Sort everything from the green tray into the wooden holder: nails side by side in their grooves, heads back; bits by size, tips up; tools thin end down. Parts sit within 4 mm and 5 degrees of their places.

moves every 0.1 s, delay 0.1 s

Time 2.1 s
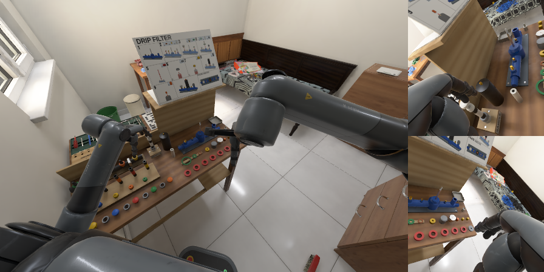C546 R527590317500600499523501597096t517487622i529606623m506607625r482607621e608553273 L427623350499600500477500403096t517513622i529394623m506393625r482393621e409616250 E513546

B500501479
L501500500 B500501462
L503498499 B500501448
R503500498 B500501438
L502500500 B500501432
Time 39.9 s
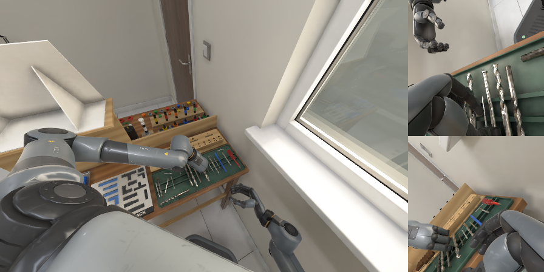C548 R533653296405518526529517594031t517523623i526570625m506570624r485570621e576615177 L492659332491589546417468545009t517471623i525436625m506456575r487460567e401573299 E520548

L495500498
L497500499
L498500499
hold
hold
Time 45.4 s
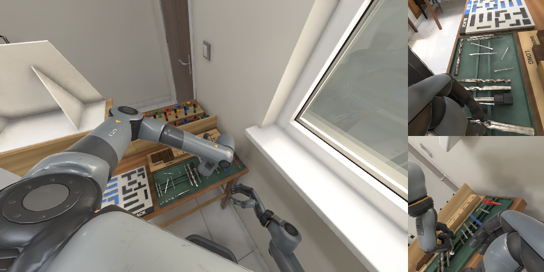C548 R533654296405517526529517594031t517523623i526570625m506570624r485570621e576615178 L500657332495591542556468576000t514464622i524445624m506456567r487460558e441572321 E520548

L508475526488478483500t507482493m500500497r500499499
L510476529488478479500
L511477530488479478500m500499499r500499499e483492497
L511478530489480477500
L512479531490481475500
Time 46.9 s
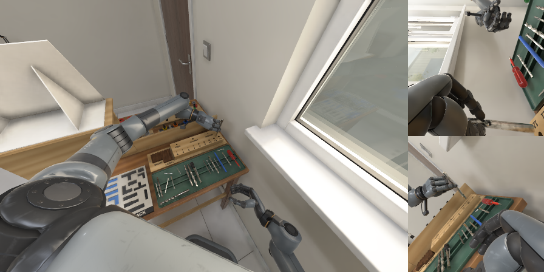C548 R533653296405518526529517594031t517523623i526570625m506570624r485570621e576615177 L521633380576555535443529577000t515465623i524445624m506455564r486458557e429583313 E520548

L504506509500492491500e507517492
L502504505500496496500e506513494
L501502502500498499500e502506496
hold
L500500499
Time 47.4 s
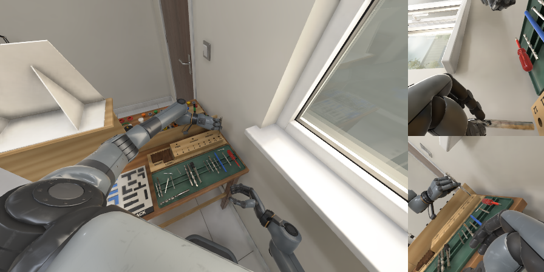C548 R533653296405518526529517594031t517523623i526570625m506570624r485570621e576615177 L522635384577547544439536570000t516465623i524445624m506455564r487458557e432591310 E520548

hold
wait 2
L500500499
L500501499500500499500
L500502498
L501503498
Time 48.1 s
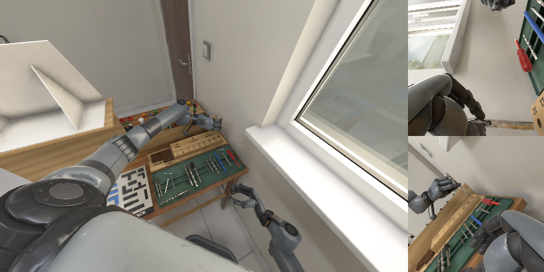C548 R533653296405518526529517594031t517523623i526570625m506570624r485570621e576615177 L522636383577546544439536570000t516465623i524445624m506455564r486458557e432591309 E520548

L501503498499500500500
L501503499
L500503499
L500502499
L500502499
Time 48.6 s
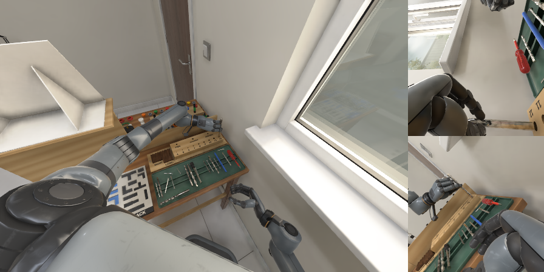C548 R533653296405518526529517594031t517523623i526570625m506570624r485570621e576615177 L523638383577546543439537570000t516465623i524445624m506455564r486458557e433592309 E520548

L500502500
L500502500
L500501500
L500502500500500499500t507480493
L500502500
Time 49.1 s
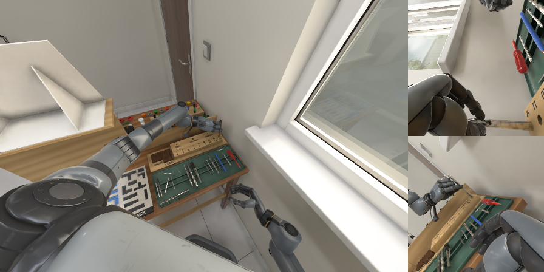C548 R533653296405518526529517594031t517523623i526570625m506570624r485570621e576615177 L523639383577546543439537570000t516465623i524445624m506455564r486458557e434593309 E520548

L499503500499500499500
L499504501498500499500
L499504501498500499500
L499504501499500499500
L499504501499500499500
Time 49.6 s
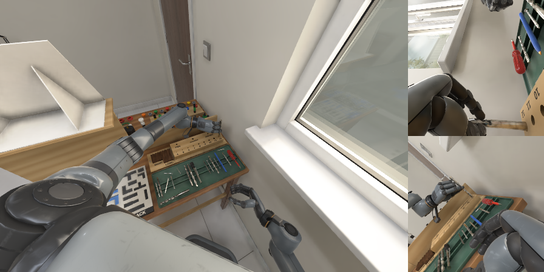C548 R533653296405518526529517594031t517523623i526570625m506570624r485570621e576615177 L522641383578546542440540569000t516465623i524445624m506455564r486458557e436593309 E520548

L499504500
L500505500e506505498
L500505500
L500505499
L500504499
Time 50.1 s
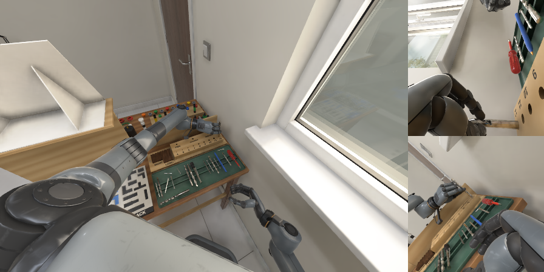C548 R533653296405518526529517594031t517523623i526570625m506570624r485570621e576615177 L522643383579545542440541569000t516465623i524445624m506455564r486458557e439595309 E520548

L500504500
L500502500
L500501500t506485495i499515494
L500501500t502495498i500505498
Lt500501500i500499500
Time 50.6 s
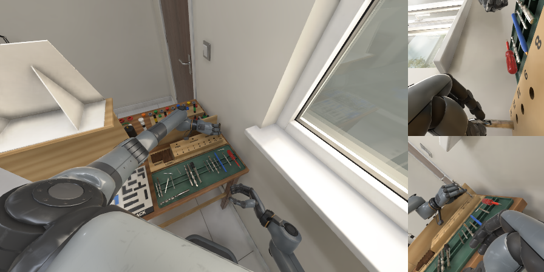C548 R533653296405518526529517594031t517523623i526570625m506570624r485570621e576615177 L522645383579545542440541569000t517465623i524444625m506455564r487458557e440595309 E520548

Lt500501500
Lt500502500i500498500
Lt500502500i500498500
Lt500504500i500496500
hold
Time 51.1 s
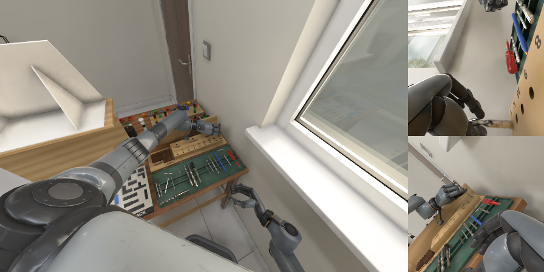C548 R533653296405518526529517594031t517523623i526570625m506570624r485570621e576615177 L522645383579545542440541569003t516468623i525442625m506455564r486458557e440595309 E520548

Lt500502500i500496500m500501504r500501504
Lm500500506r500502506
Lt501500500m500500506r500502507
Li500499500m500500506r500501505
Lm500501505r500500504
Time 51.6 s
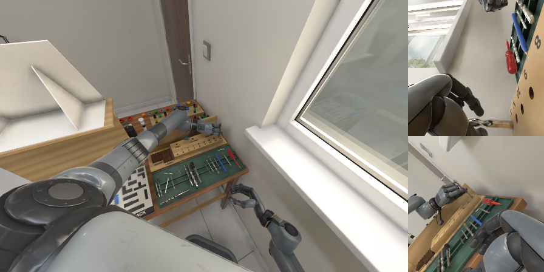C548 R533653296405518526529517594031t517523623i526570625m506570624r485570621e576615177 L522645383579545542440541569008t516471623i525437625m506455570r487460563e440595309 E520548

Lm500501504
hold
Lr500500501
hold
hold
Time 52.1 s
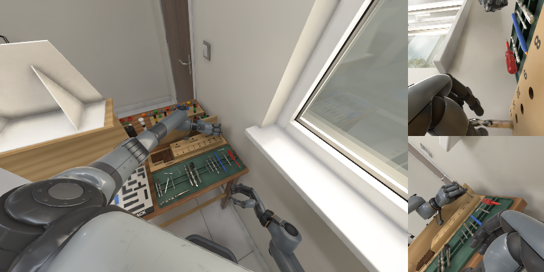C548 R533653296405518526529517594031t517523623i526570625m506570624r485570621e576615177 L522645383579545542440541569008t517471623i525437625m506457574r487460566e440595309 E520548

L498497499t500502500i500498500
L496493497
L494489493498498500500
L494486488495496500500
L497486484490492501500
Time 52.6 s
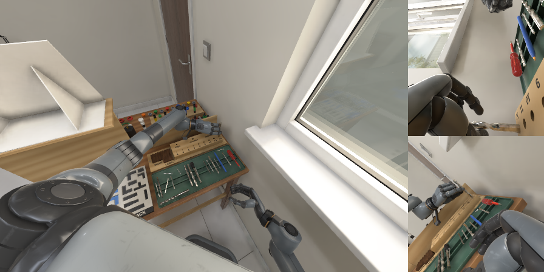C548 R533653296405517526529517594031t517523623i526570625m506570624r485570621e576615177 L520642381578547542438542566011t517473623i525435625m506457574r487460567e435596307 E520548

L502488480485489503500
L507491478480488503500e470492490
L510495479478488502500e477488496
L511499482477490503500
L512501484476491504500
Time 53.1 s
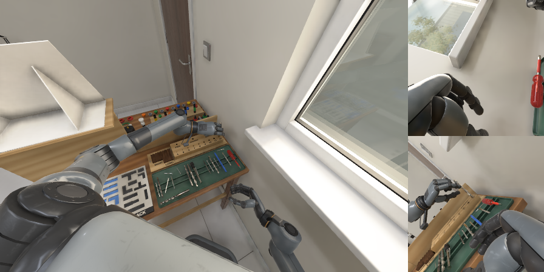C548 R533653296405517526529517594031t517523623i526570625m506570624r485570621e576615178 L523638371566564539425556535011t517473623i525435625m506457574r487460567e418593301 E520548

L513501486476492505500
L513503486476493505500
L512504488477494506500e505473519
L512505489477494507500
L512506490476494507500
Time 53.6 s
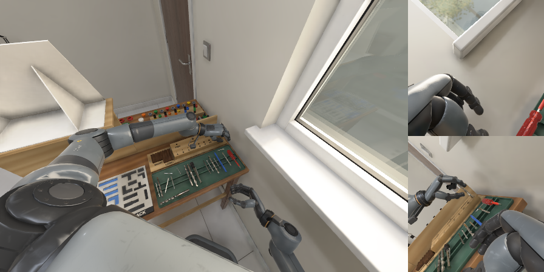C548 R533653296405518526529517594031t517523623i526570625m506570624r485570621e576615178 L529640362555583514417555499011t517473623i525435625m506457574r487460567e417582308 E520548

L512507490476494508500
L512508490476493509500
L511509491476492510500e526471520
L510510492476491510500
L510511493476491510500
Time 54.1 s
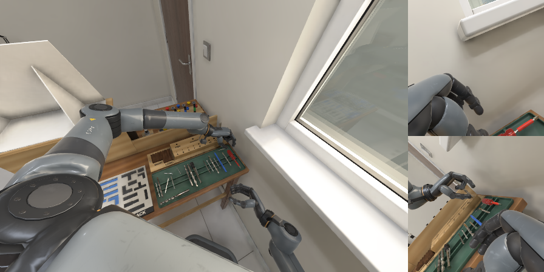C548 R533654296405518526529517594031t517523623i526570625m506570624r485570621e576615177 L535645356541589480412533466011t517473623i525435625m506457574r487460567e427568318 E520548

L509514494476490510500
L508515495478490510500
L505514497482491508500e519502504
L503512499486492506500
L501510500490494504500
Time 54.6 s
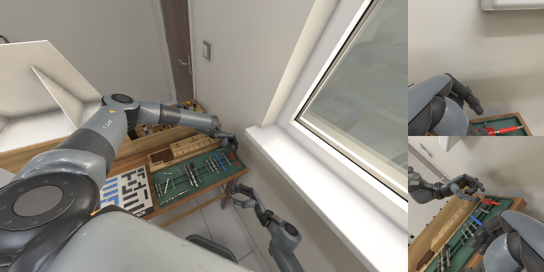C548 R533653296405517526529517594031t517523623i526570625m506570624r485570621e576615177 L538652352533582454416503445011t517473623i525435625m506457574r487460567e441563323 E520548

L500506501494496502500
hold
hold
hold
L500506500
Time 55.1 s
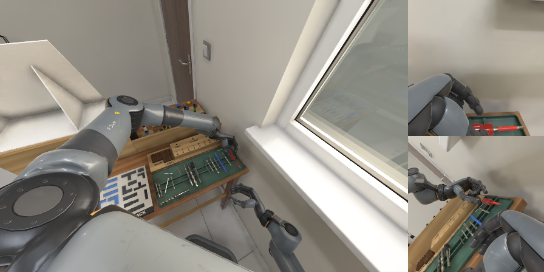C548 R533653296405518526529517594031t517523623i526570625m506570624r485570621e576615177 L539654352533578447420493440011t517473623i525435625m506457574r487460567e443564323 E520548

L499512500501499501500
L499515500
L499514500500499500500
L500510500
L500506500
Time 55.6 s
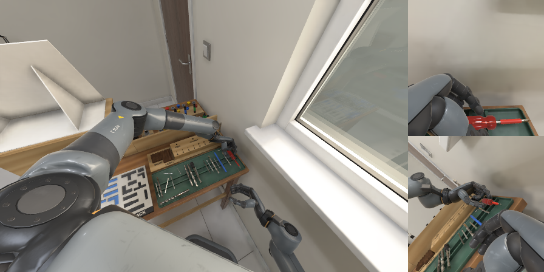C548 R533653296405518526529517594031t517523623i526570625m506570624r485570621e576615177 L538661352533579448421493439011t517473623i525435625m506457574r487460567e445568322 E520548

L500503500
Lt500498500i500502500
L500500500500498501500t500496500i500504500
L500500500499496502500
L499500499498496503500t500496500i500505500
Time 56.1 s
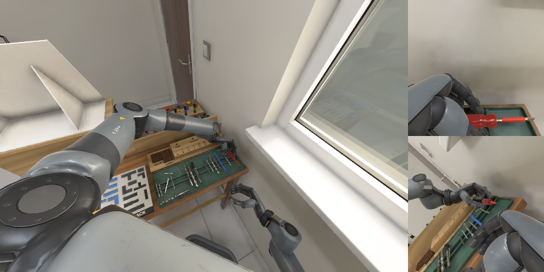C548 R533653296405518526529517594031t517523623i526570625m506570624r485570621e576615177 L538662352534579449422492437008t517471623i525437625m506457574r487460567e445569322 E520548

L499500499498497503500t500501500i500501500
L500500500499498502500t501496499i500505498m500500499r500500499
Lt501491497i499509496m500500497r500500497
Lt501489497i499510496
Lt501494499i500505499m500500497r500500497
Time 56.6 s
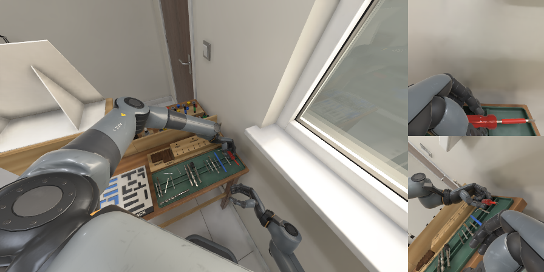C548 R533653296405517526529517594031t517523623i526570625m506570624r485570621e576615177 L538662352533579448425488434005t516470623i525439624m506457573r487460565e447566323 E520548

Lt502496499i500503499m500500497r500500497
Lm500500497r500500497
Lt501497499i500503499
Lt500499500i500501500m500500501r500500501
Lt499500500i500500501m500500502r500500502
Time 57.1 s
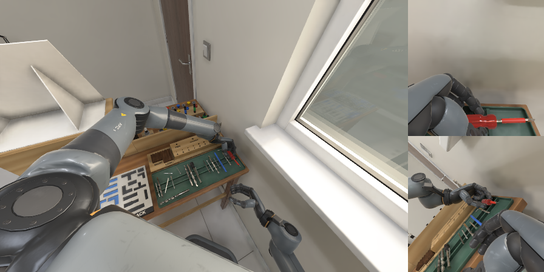C548 R533653296405518526529517594031t517523623i526570625m506570624r485570621e576615177 L538662352533579448425488434006t517470623i525438624m506457569r487460561e447566323 E520548

L500500499t499501500i500499500
Lt501499500i500501500m500500505r500500504
L500500500t502495499i500505498m500500503r500500502
Lt501492499i499508498m500499498r500499498
Lt501491498i499509497m500500497r500500497
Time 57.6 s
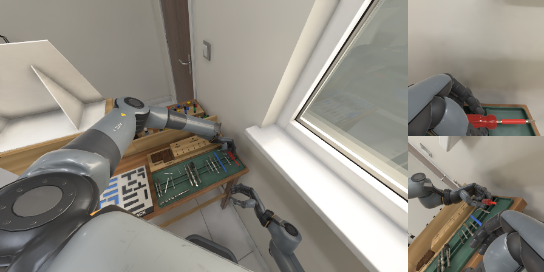C548 R533653296405518526529517594031t517523623i526570625m506570624r485570621e576615177 L538662352533579448425488434006t517470623i525438625m506457573r487460565e447566323 E520548

Lt501496499i500504499m500500497r500500497
Lt501496499m500500497r500500497
Lm500500497
Lm500500497r500499498
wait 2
Lt500499500i500501500m500500501
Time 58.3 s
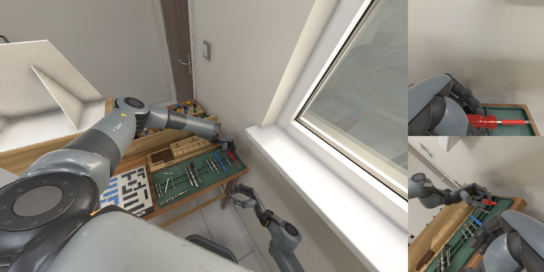C548 R533653296405518526529517594031t517523623i526570625m506570624r485570621e576615177 L538662352533579448425488434006t516470623i525439625m506456567r487459559e447566323 E520548

Lt500501500i500499500r500501500
Lt500502500i500499500
Lt500502500i500498500
Lt500502500i500498500
Li500498500
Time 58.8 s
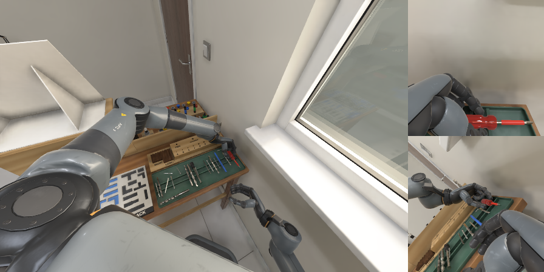C548 R533653296405518526529517594031t517523623i526570625m506570624r485570621e576615177 L538662352533579448425488434008t516472623i525437625m506456568r487459559e447566323 E520548

Li500498500m500500501r500500501
Lt501501500i500498500m500500504r500500504
Lm500500505r500500505
Lm500501503
Lm500500502
hold
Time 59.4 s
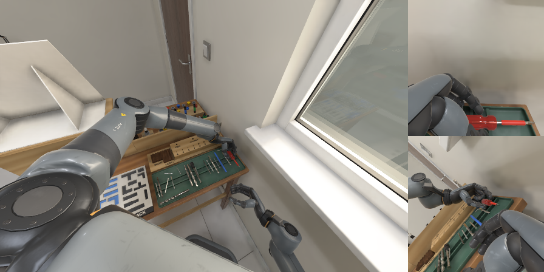C548 R533653296405518526529517594031t517523623i526570625m506570624r485570621e576615177 L538662352533579448425488434012t517473623i525434625m506456572r487460563e447566323 E520548

Lm500499502
hold
hold
hold
L500496500
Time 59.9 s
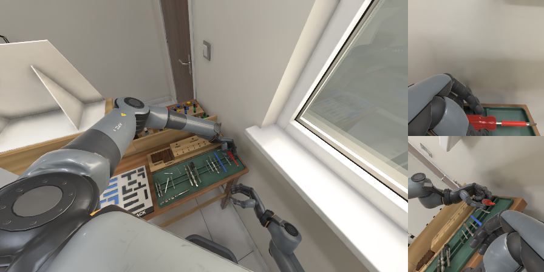C548 R533653296405518526529517594031t517523623i526570625m506570624r485570621e576615177 L538662352533579448425488434012t517473623i525434625m506456574r487459564e447566323 E520548

L500491500m500500499
L500483500501501499500
L500478500501502499500m500500501r500500502e495482502
L500482500501503498500
L501492499501504497500
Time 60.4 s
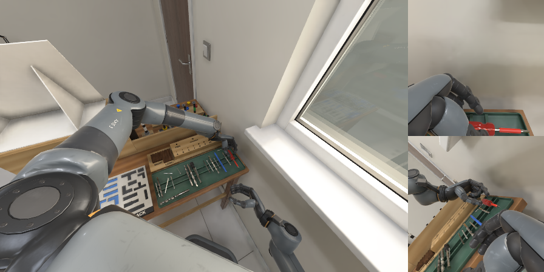C548 R533653296405518526529517594031t517523623i526570625m506570624r485570621e576615177 L538657352533579449425490435012t517473623i525434625m506456573r487459564e445561324 E520548

L500501500501503497500i500501500
L499504501
L499504500500501500500
hold
hold
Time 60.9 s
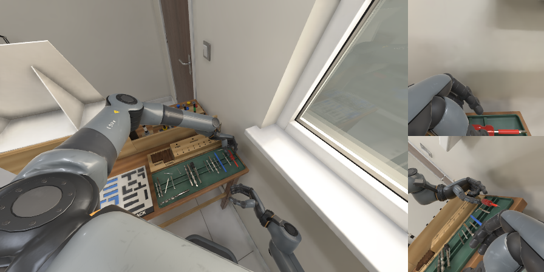C548 R533654296405518526529517594031t517523623i526570625m506570624r485570621e576615177 L538655352533579448421493439011t517473623i525435625m506456575r487459566e443563323 E520548

hold
L499506500
L497512500499500499500
L497514500
L498514500
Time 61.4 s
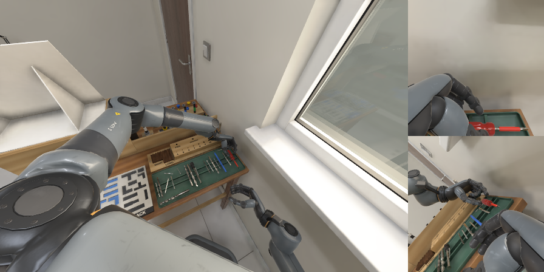C548 R533654296405518526529517594031t517523623i526570625m506570624r485570621e576615178 L538657352534578448421493439011t517473623i525435625m506456575r487459566e443566323 E520548

L500510500
L500506500
hold
Lt500498500i500502500
L500500500499498501500t500496500i500505500
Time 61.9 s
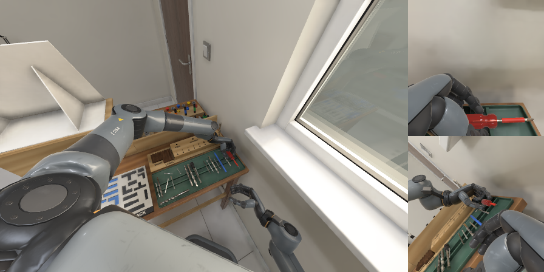C548 R533654296405518526529517594031t517523623i526570625m506570624r485570621e576615178 L537662352534578448421493439011t517473623i525435625m506456575r487459566e444571322 E520548

L500500500499497503500
L500500500499496503500t500496500i500505500
L500500500499496503500t500499500i500502499
Lt501494499i500507498m500500499r500500499
Lt501489497i499511496m500500497r500500497
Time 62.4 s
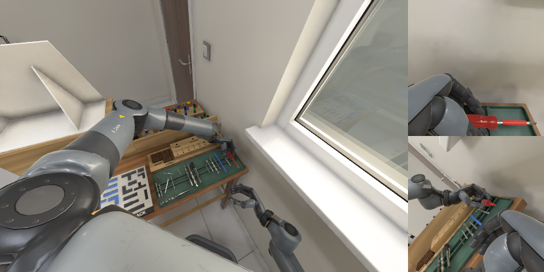C548 R533654296405517526529517594031t517523623i526570625m506570624r485570621e576615178 L537662352534579448425490435007t517471624i525438625m506456575r487459566e445567323 E520548

L500500499t502487496i499512496
Lt502486496i499513496m500500497r500500497
Lm500500497r500500497
Lt502488497m500500497
L500499500m500500497r500500497
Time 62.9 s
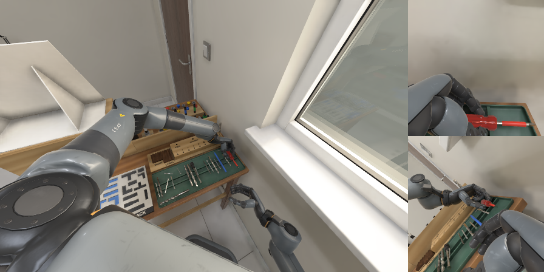C548 R533654296405518526529517594031t517523623i526570625m506570624r485570621e576615178 L537662352533579448425489435005t516469623i525440625m506456571r487459562e445566323 E520548

L500493501
L500485503t503487496m500500497r500499497
L498474505503502501500e496477504
L494466507507506501500e494468504
L490462508516511502500t504487496m500500497r500499498e490462502
